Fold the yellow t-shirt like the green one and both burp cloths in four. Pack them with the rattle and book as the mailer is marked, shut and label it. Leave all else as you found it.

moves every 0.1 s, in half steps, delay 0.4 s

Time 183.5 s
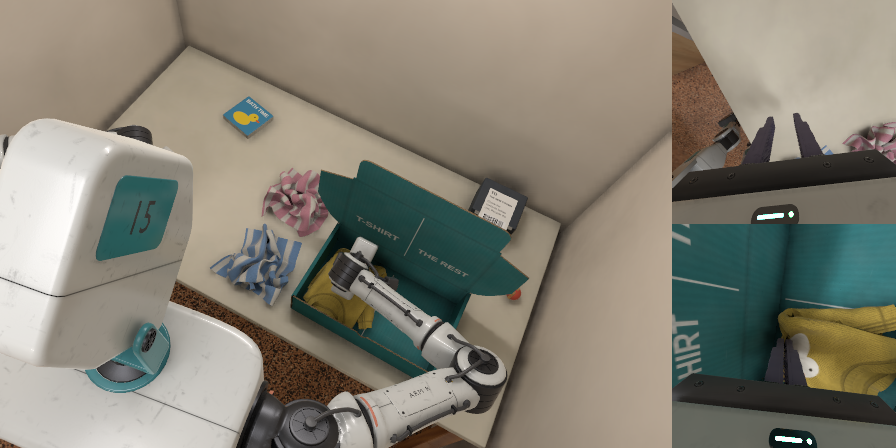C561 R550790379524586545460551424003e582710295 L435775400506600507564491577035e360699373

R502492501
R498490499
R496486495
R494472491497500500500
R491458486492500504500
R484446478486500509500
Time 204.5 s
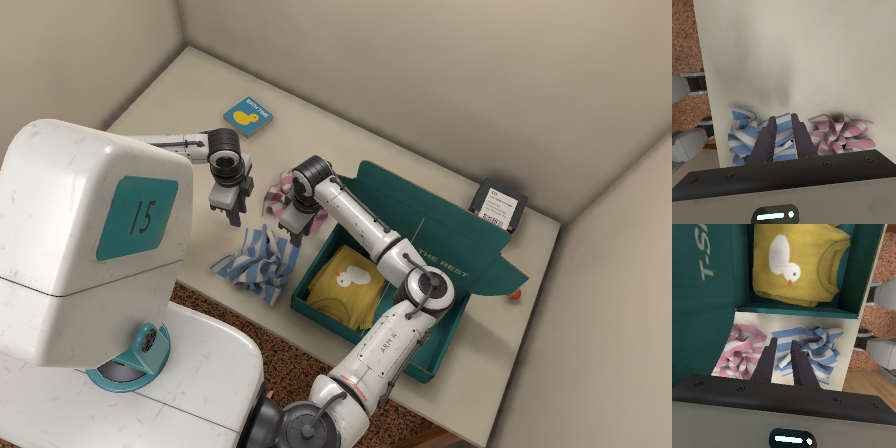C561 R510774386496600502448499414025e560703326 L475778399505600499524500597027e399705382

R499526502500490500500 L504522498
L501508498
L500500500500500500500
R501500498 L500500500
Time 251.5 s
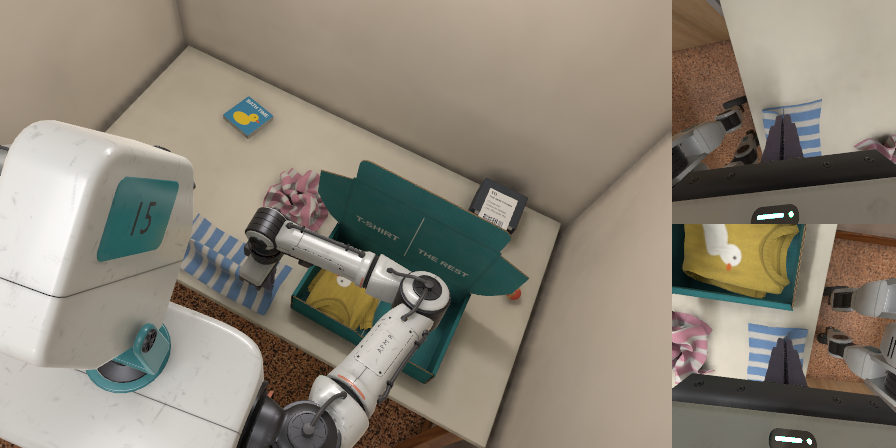C561 R495782361500600500452500412002e561708325 L441782390500600500548501588002e369705376

R508522513 L505522514
R502512507 L504512505
hold
hold
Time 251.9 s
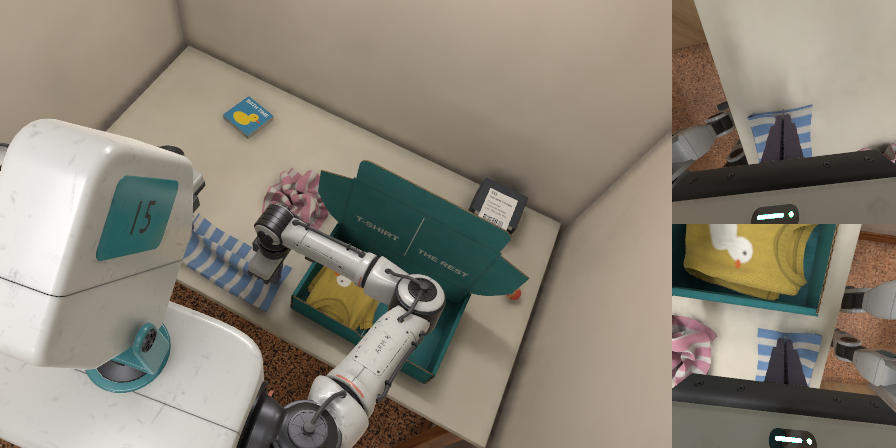C561 R498790367500600500452500412002e559711325 L445790396500600499548501588002e374708377

hold
R500500500500500500506 L499502502500500500506
R502502501500500500515 L500504503500500500515
R502504504 L502504504
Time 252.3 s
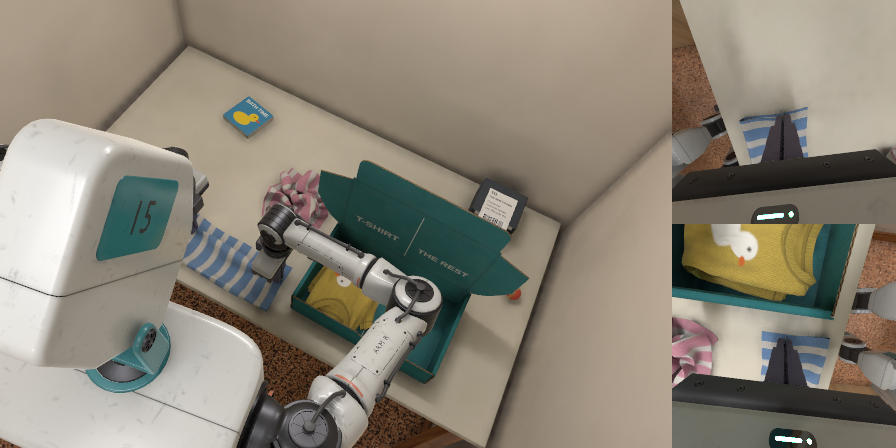C561 R499792368500600500452500412002e559711325 L445792397500600500548500588002e375708377

R504504505500500500525 L504502505500500500525
R502502507 L505500506
R504500508500502500518 L504500508500500500512
R506498509 L506498509
R506496509500500500511 L506496509500500500511
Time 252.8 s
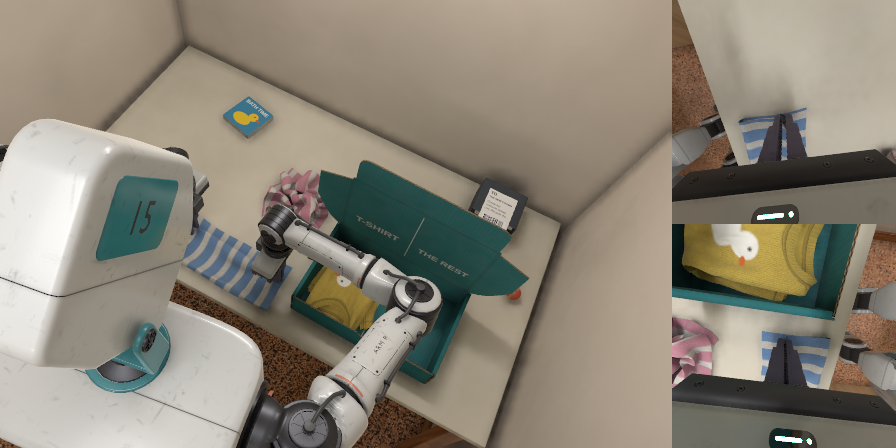C561 R499793369500600500452500412010e559712325 L445793398500600500548500588027e375709377

R504494508 L506494509
R504490508 L504490508
R504480505 L504480505
R502474504 L502474504
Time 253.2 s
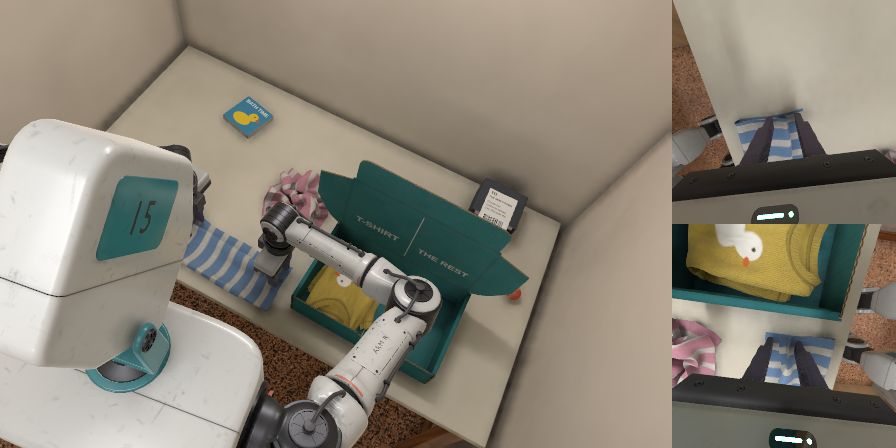C561 R500793370500600500452500413039e559712325 L446793399500600500548500588039e377709377

R500482503 L499482502
R500494500
L500500500
hold
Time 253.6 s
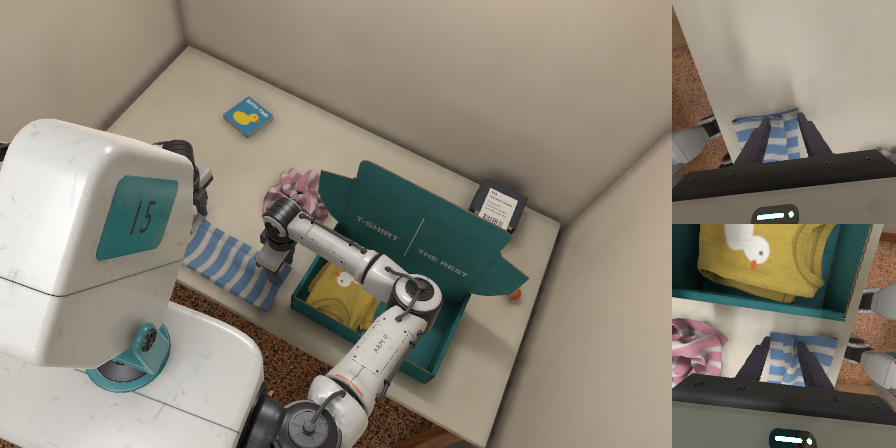C561 R501789372500600500452500412050e559710326 L448789401500600500548500588050e377707378

R500498500500498500500 L501498498
R496492502500492500500 L501492496500494500500
R495482504500486500500 L502482491500486500500
R492470507500478500500e497474510 L502470487500476500500
R490462510500470500500e496470512 L505462484500470500500
